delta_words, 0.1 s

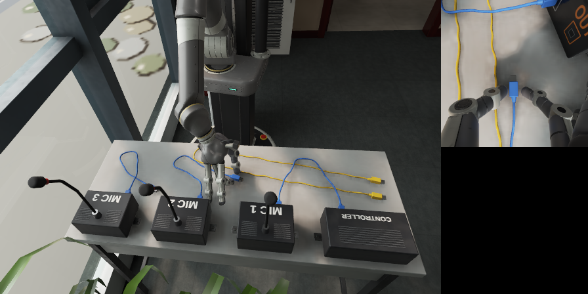R -19 807 586, 41 89 -20, -45 1 -89, 25, tips 0 -25 175, 30 125 156, 0 23 178, -30 123 159. Base. Camera 831, -6 74 67, 100 8 0

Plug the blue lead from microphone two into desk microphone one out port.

R down 1 tipaway 0 close 25t500516495i500494505m500475490r500499501 B500500500
